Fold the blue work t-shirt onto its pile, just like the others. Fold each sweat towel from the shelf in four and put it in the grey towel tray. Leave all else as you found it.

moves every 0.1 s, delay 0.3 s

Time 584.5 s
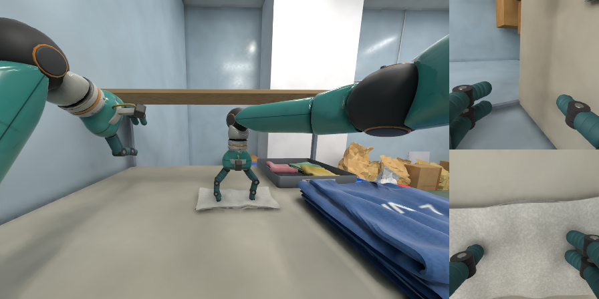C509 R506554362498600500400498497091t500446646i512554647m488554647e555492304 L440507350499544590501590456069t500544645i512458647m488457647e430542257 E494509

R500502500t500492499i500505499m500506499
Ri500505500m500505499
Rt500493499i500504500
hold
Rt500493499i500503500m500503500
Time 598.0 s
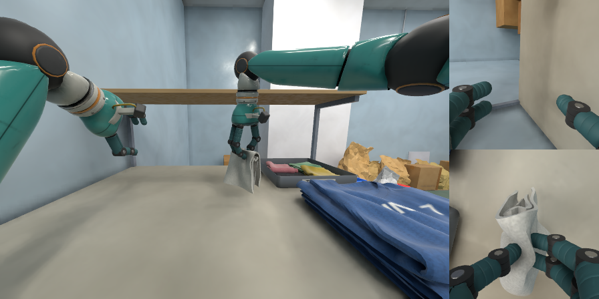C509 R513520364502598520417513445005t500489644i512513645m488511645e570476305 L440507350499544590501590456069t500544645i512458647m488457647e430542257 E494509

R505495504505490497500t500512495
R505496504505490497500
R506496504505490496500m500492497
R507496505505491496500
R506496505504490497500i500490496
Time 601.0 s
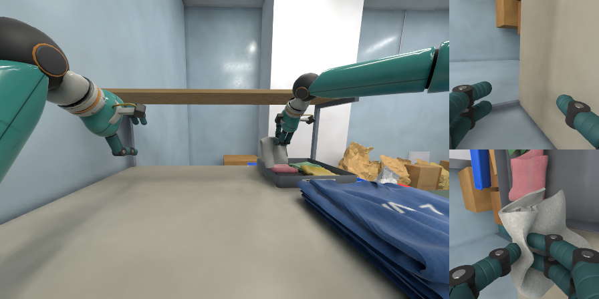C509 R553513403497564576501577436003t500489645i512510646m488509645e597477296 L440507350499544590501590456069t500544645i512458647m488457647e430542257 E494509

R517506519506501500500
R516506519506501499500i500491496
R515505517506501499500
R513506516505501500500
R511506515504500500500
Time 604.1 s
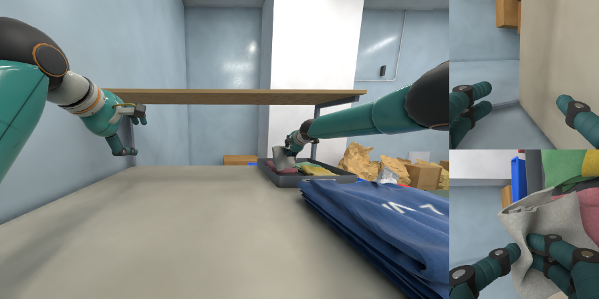C509 R572528429506540592500592460003t500489645i512510645m488508644e575491302 L440507350499544590501590456069t500544645i512458647m488457647e430542257 E494509

R500504492495500500500
R501503491495500500500
R500502491494500500500
R501502491494500500500
R499501492495500500500
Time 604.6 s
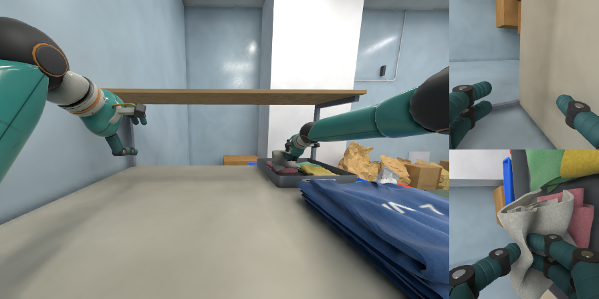C509 R572531426506546589500589454003t500489645i512510645m488508644e580491301 L440506350499544590501590456069t500544645i512458647m488457647e430542257 E494509

R500502492495500500500
R500502493494499500500
R501501493494500500500
R500501494494500500500
R499501494495500500500
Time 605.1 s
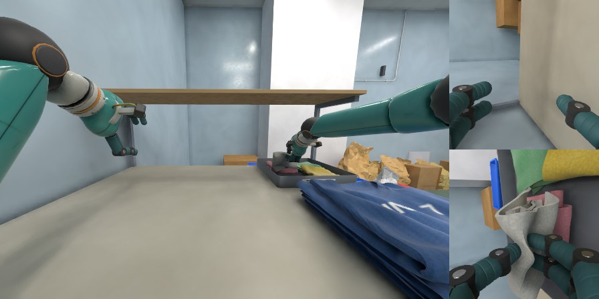C509 R572533422506555584500584445003t500489645i512510645m488509645e584489300 L440507350499544590501590456069t500544645i512458647m488457647e430542257 E494509

R499502494495500500500
R500502493494500500500m500492497
R500501493494500500500
R500501494495500500500
R500502494495499500500
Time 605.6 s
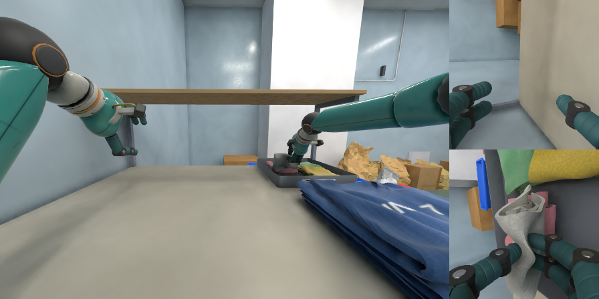C509 R572534418506564577500577436003t500490644i512510646m488509645e585487300 L440507350499544590501590456069t500544645i512458647m488457647e430542257 E494509

R500503494494499500500
R500503494494500500500
R499503494495500500500
R500503494495500500500
R500503494495500500500
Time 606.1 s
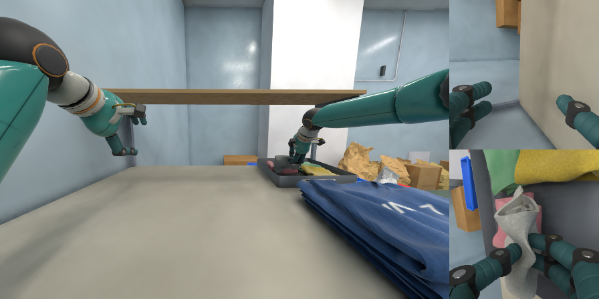C509 R572535414506571571501571429003t500490644i512510646m488509645e585486300 L440507350499544590501590456069t500544645i512458647m488457647e430542257 E494509

R500503495495500500500i500490496
R500503496496500500500
R500502496497500500500
R500502497497500500500
R501502498
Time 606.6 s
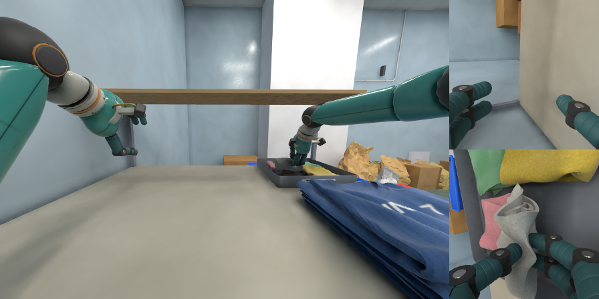C509 R572537411506577564501564423003t500490644i512511646m488509645e585485301 L440507350499544590501590456069t500544645i512458647m488457647e430542257 E494509

R500501499
hold
hold
hold
R500501499499500499500
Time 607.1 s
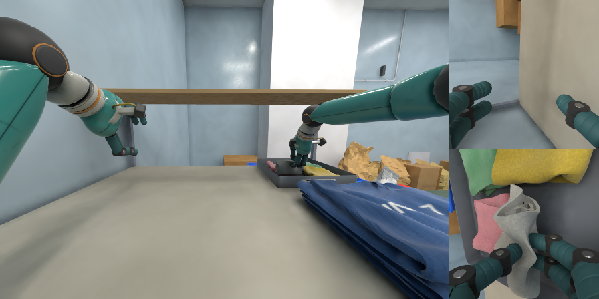C509 R572538410506579562501562421002t500490644i512511646m488509645e585485301 L440507350499544590501590456069t500544645i512458647m488457647e430542257 E494509

R500502497
R500502496498500500500
R501503495
R500503496498500500500
R500504496
R499504496498500500500
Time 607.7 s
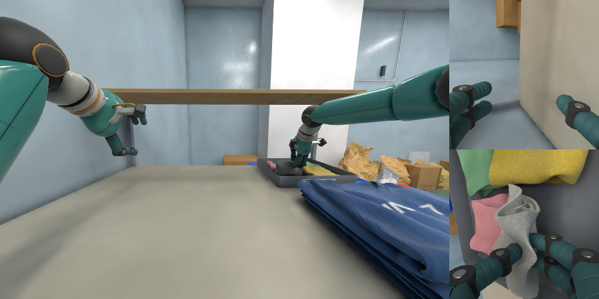C509 R572539409506580560501560420002t500490644i512511646m488509645e585485300 L440507350499544590501590456069t500544645i512458647m488457647e430542257 E494509

R501505496
R500505497
R500505498
R500505498
R500506498
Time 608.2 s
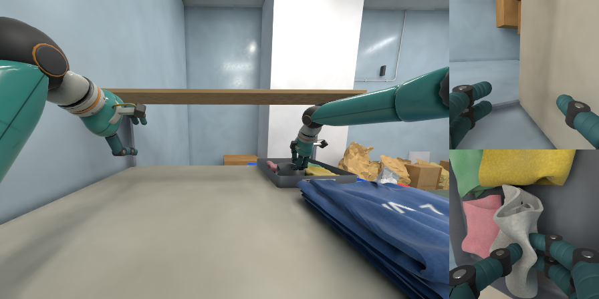C509 R573541406506581558501558418002t500490644i512511646m488509645e586486300 L440507350499544590501590456069t500544645i512458647m488457647e430542257 E494509

R500506498e502499499
R500506498501500499500
R500504499
hold
hold
